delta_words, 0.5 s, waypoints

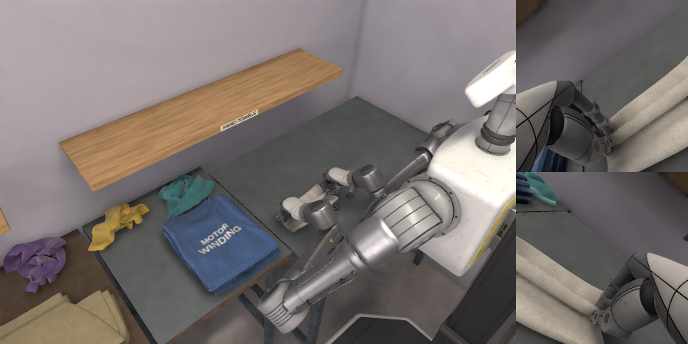R 267 1097 1091, -16 97 17, -66 -24 72, 0, tips 18 44 133, 18 59 134, 7 48 68, -11 47 60. L 115 1098 957, -15 97 20, 60 24 -76, 0, tips 18 -46 133, 26 -61 136, 6 -59 135, -11 -54 132. Base. Camera 1139, 0 67 74, 100 0 0

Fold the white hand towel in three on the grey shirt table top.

R left 4 up 12 away 8 tipnear 1 tipright 1t502519492i504481491m500500500r500500500 L left 8 up 13 away 8 tipnear 1 tipright 1t501487494i497513495m500505497r500500500
